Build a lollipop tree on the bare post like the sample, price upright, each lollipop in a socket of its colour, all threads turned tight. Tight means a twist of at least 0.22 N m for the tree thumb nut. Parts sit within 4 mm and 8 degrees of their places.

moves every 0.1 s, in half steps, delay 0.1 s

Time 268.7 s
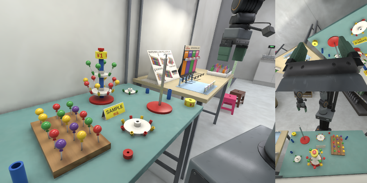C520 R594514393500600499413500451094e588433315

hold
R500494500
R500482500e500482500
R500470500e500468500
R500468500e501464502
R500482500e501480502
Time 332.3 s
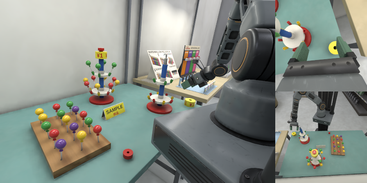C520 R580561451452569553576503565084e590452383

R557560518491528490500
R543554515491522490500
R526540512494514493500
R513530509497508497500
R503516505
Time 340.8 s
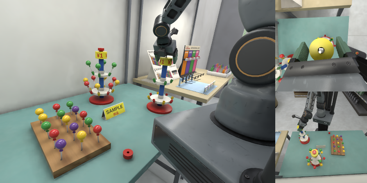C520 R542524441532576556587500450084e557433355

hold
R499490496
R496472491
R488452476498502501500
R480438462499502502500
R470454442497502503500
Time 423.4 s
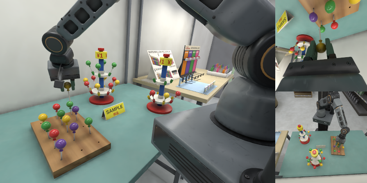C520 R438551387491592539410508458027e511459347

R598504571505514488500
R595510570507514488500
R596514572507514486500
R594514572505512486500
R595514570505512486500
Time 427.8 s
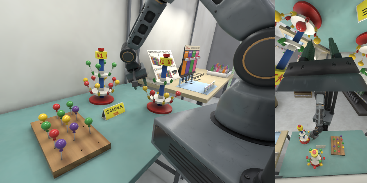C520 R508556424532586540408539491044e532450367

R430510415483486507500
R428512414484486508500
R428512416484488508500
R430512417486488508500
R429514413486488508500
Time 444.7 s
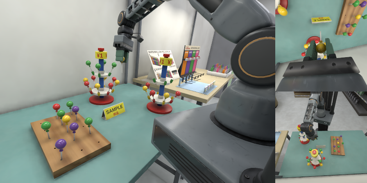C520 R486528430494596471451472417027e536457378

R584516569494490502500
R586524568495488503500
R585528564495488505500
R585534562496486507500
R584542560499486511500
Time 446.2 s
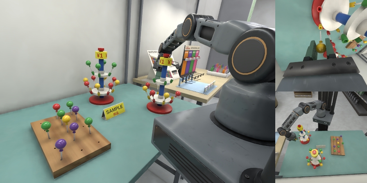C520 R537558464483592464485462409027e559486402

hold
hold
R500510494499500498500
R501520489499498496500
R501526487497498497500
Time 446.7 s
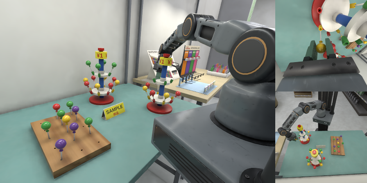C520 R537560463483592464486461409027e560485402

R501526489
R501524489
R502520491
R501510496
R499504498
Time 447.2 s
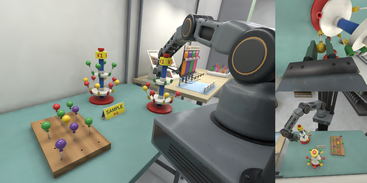C520 R538566460485591462486460409027e559486402

R500500500
hold
R500500500500500500517
hold
hold
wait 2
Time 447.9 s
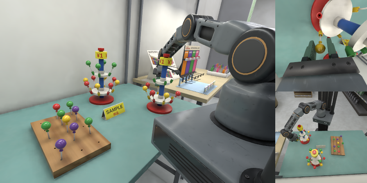C520 R538566460485591463486460409043e559486402

hold
R501496502
R504482507
R502464514
R482452519504496501500
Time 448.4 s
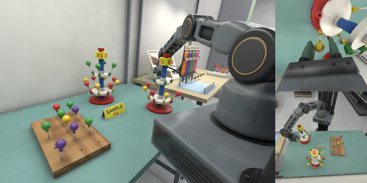C520 R538563461485591463486460409044e559486402

R453450519507490504500
R422464504510486506500
R401484485510486506500
R395498464510488506500
R398500450509488504500
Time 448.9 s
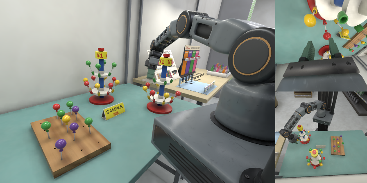C520 R518555460484594468497467406044e550482399

R406502440509490502500
R409504431508490500500
R418506424508492500500
R423504419510492499500
R426506414510492497500
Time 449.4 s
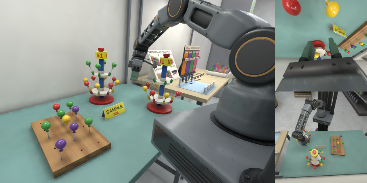C520 R496556442487596475505475403044e539469389

R428506414510492497500
R429506413508492498500
R429504413508492500500
R430506415508490500500
R426506416508488500500
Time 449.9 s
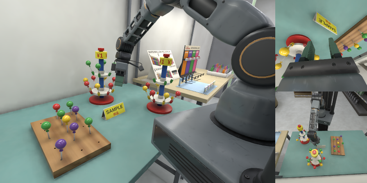C520 R479558421490598482512483402044e531462379

R421506420508488500500
R417506423509488502500
R413506428507488504500
R410508433505488505500
R406510442505488505500
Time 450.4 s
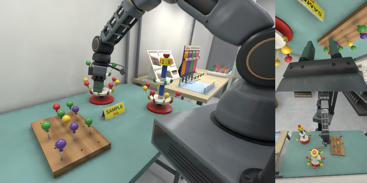C520 R458559401490599488523490403044e520461367

R401510446506488507500
R398512452504490509500
R400516460505492511500
R414520471505494511500
R426520480504494509500
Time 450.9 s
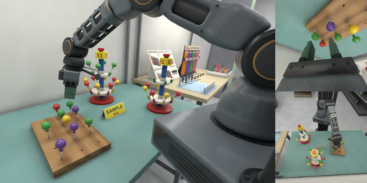C520 R432563388485598492532497405044e508472360

R451520488502496508500
R472518495
R487512499
hold
hold
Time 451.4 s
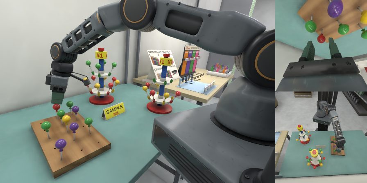C520 R423567386481598493534500406044e503483359

hold
R498512499
R493526496
R490540494
R489542497
R493534498
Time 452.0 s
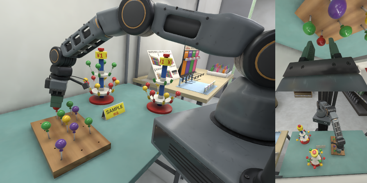C520 R421573385481598493534500406044e501490359

R495524497
hold
hold
R500500500
hold
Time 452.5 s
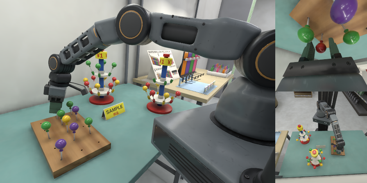C520 R420577385481598493534500406044e501492358

hold
hold
R500498500500500500478
hold
hold
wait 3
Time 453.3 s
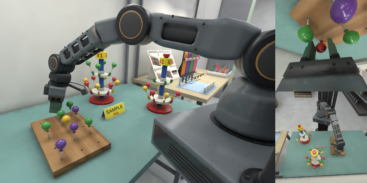C520 R420577385481598493534500406033e501492358

hold
hold
R500490500
R500472500
R510448499498504501500
R526428497494510502500
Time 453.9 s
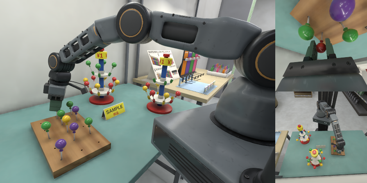C520 R420575385481598493534500406027e501491358

R548420502490518501500
R570424515486522502500
R582432528486524502500
R585438540487522499500
R585444546491520498500
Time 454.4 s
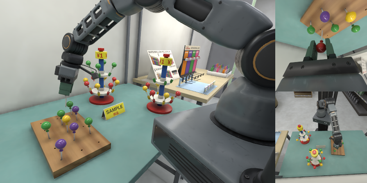C520 R436555388477596487517491402027e514463360

R584448550491520498500
R583450557494518500500
R582452561494516500500
R581454563494514502500
R579456564496514501500
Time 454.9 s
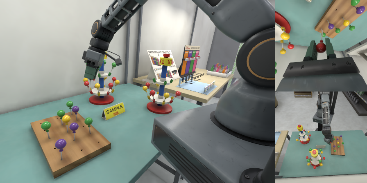C520 R455542401475596485502485401027e526452363

R579458564496514501500
R579460566498512501500
R580462568498512501500
R581464570498512501500
R583468571498512501500
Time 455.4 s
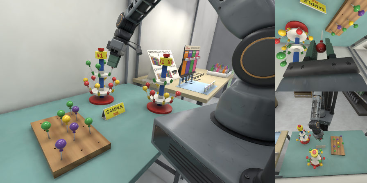C520 R476532418472595485491482402027e539446367

R583470571498510501500
R584474569498510501500
R584480567498510499500
R588486568498512499500
R590490567498512501500
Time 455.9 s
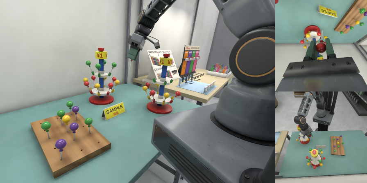C520 R499524437470594486480479404027e550446375

R591496563496512501500
R593502560496512499500
R591510556496512499500
R595518554494512502500
R595530545492514502500
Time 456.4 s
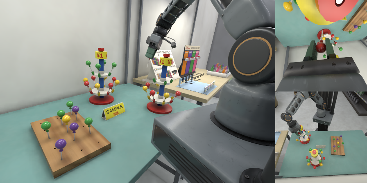C520 R521524452468594486471476407027e558450382

R593542539492518500500
R589554530490520501500
R584566519490520501500
R574578507488522503500
R561586496486524504500
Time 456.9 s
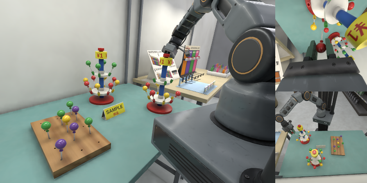C520 R545535461464592483458468415027e568459391

R547584490488522503500
R533576485490518501500
R517558485492514500500
R505540488
R500522492498504501500
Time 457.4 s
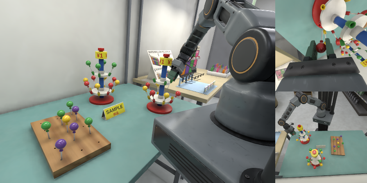C520 R556555459459589481444459428027e574467396

R501510496
hold
hold
hold
R498500501503500497500
R498502501507500494500
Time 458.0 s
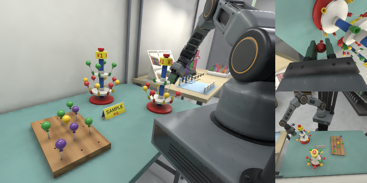C520 R556558458458589481443458429027e574467396

R498504499510500491500
R499504496510500491500
R497506495509500494500
R495512495505500497500
R494520493503500497500
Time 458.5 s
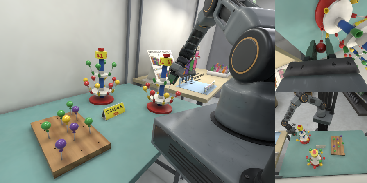C520 R555560457464593488441468426027e573464394

R494526491
R494526491
R494520493
R497512497
hold
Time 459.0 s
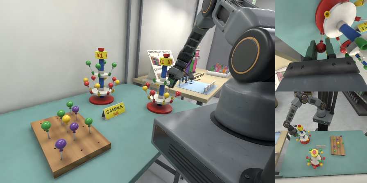C520 R554565456465593489440469426027e572465395

R500500500
hold
R500500500500500500517
hold
hold
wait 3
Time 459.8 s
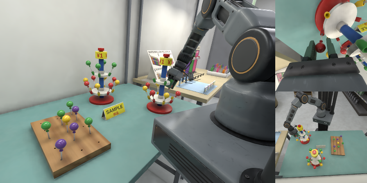C520 R554566455465593489440469426036e572466395

hold
hold
R502496499
R506482500
R511462503
R503438512498498499500
